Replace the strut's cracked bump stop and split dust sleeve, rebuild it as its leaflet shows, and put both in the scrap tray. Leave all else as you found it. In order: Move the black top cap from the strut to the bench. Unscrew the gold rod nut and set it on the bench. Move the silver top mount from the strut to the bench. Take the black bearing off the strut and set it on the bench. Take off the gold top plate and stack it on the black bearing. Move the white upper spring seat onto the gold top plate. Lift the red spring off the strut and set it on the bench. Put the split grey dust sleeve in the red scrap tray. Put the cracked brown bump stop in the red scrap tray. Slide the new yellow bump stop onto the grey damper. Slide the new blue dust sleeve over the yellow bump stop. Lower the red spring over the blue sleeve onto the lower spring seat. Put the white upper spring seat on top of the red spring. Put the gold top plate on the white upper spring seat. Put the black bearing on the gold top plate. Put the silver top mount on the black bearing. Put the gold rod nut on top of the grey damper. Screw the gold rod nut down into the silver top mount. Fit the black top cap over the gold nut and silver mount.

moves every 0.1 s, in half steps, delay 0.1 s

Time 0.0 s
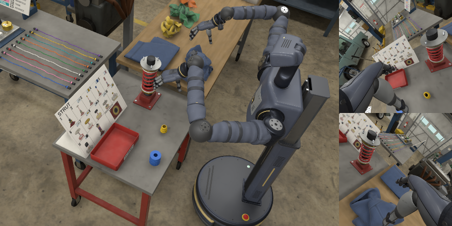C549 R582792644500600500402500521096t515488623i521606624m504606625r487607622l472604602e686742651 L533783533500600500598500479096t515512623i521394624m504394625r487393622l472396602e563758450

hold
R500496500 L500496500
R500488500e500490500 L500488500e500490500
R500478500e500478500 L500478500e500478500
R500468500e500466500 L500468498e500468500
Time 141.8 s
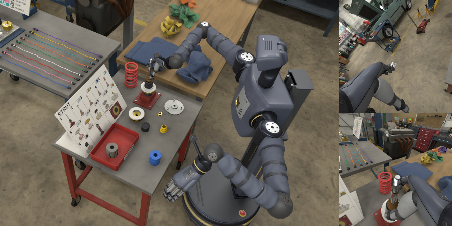C549 R512819597451587493485500599074t515502624i524591626m507592625r490540566l479539559e583773642 L544789403500600500587500550096t515512623i521394624m504394625r487393622l472396602e633769380

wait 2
R500508500
R500516500
R500526500
R500530500
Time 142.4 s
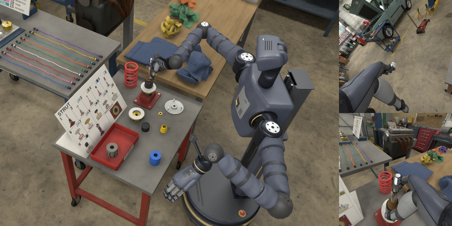C549 R512820597451587493485500599074t515502624i524591626m507592625r490540566l479539559e583773642 L544789403500600500587500550096t515512623i521394624m504394625r487393622l472396602e633769380

R500528500
R502522500
R502514500
hold
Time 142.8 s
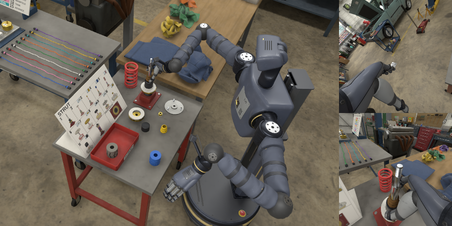C549 R512826597451587493485500599074t515502624i524591626m507592625r490540566l479539559e582776641 L544789403500600500587500550096t515512623i521394624m504394625r487393622l472396602e633769380

hold
hold
Rt500508500i500492500m500492500
Rt500512500i500489500m500488500
Ri500489500m500488500
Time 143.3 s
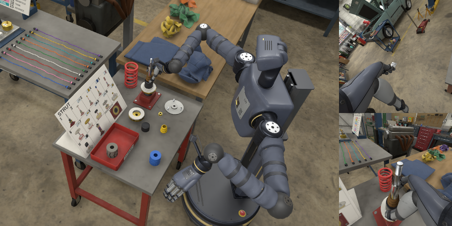C549 R512827597451587493485500599066t516506625i524587626m507588625r490540566l479539559e582776641 L544789403500600500587500550096t515512623i521394624m504394625r487393622l472396602e633769380

Rt499510500i500489500m500488500
Rt499510500i500488500m500488500
Rt500509500i500488500m500488500
Rt500510500i500487500m500488500
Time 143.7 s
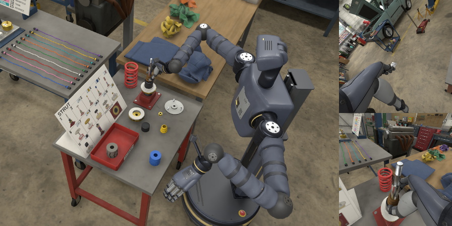C549 R512827597451587493485500599038t515519625i524572626m507572625r490540566l479539559e582776641 L544789403500600500587500550096t515512623i521394624m504394625r487393622l472396602e633769380

Rt500510500i500494500m500495500
Rt500499500i500494500m500500499
R500500500t500504499i500498499m500497498
Rt501508498i499496499m499494498r500500498l500500498
Rt501513497i499495498m499492498r500500497l501500497
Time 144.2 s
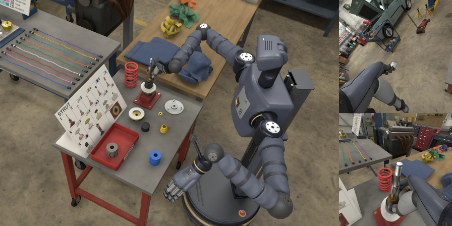C549 R512826597451587493485500599029t515522625i524565626m507568625r490540566l479539559e582776641 L544789403500600500587500550096t515512623i521394624m504394625r487393622l472396602e633769380

R500492500i499494498
R500480500t501513497i499493498m500493498r500500497l501501497
R500470500m500493498r500500497
R500468500l501501498e498484498
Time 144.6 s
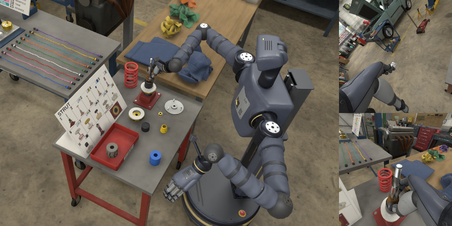C549 R512825597451587493485500599026t515523625i524564625m506566625r490540562l479539556e583775641 L544789403500600500587500550096t515512623i521394624m504394625r487393622l472396602e633769380

R500472498r500500497l500500498
R500478498
R500488500r500501497l500500498
R500494500
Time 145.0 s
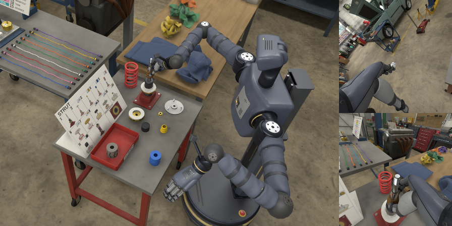C549 R512819597451587493485500599026t515524625i524564626m506566625r490540559l479540554e583773642 L544789403500600500587500550096t515512623i521394624m504394625r487393622l472396602e633769380

hold
Rt500513497r499501499l500501499
hold
R500494500
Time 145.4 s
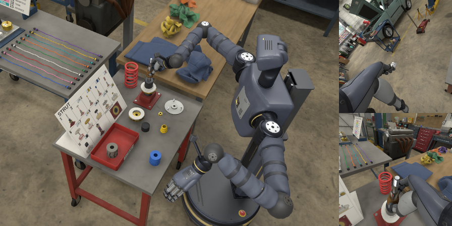C549 R512818597451587493485500599026t515523625i524564626m506566625r490541557l479540552e583773642 L544789403500600500587500550096t515512623i521394624m504394625r487393622l472396602e633769380

R500482500r500501499l500501499
R500466500
R500454498
R500442498
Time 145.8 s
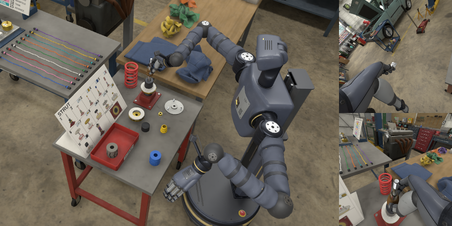C549 R512814597451587493485500599026t514523624i524564625m506566626r490542556l478542551e583771642 L544789403500600500587500550096t515512623i521394624m504394625r487393622l472396602e633769380

R498428500
R500418500e497466494
R500416498
R500416498
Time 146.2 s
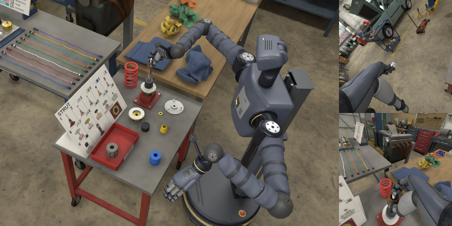C549 R512799597451587493485500599026t514523624i524564625m506566626r490542556l478542551e583766641 L544789403500600500587500550096t515512623i521394624m504394625r487393622l472396602e633769380

R498418500
R495428493500496500500e493468489
R490446477500494500500e488460483
R482474456500490500500e480456474
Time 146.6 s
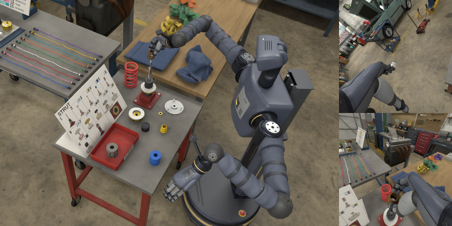C549 R511782596451587492484500599026t514523624i524564625m506566626r490542556l478542551e581760639 L544789403500600500587500550096t515512623i521394624m504394625r487393622l472396602e633770380

R472504433500488500500e469468467
R467530422500486500500e458486458
R466548418500486500500e452504455
R466558420500484502500e452512453
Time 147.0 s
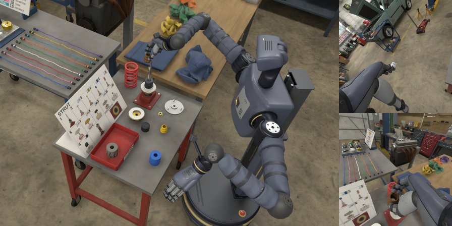C549 R506781583452587488476500597026t514523624i524564625m506566626r490542556l478542551e575753632 L544789403500600500587500550096t515512623i521394624m504394625r487393622l472396602e633770380

R468564420500484502500e454518453
R469566423500484500500e457522452
R469568425500484500500e461524452
R469568425500484500500t502513497r500501500e463524450
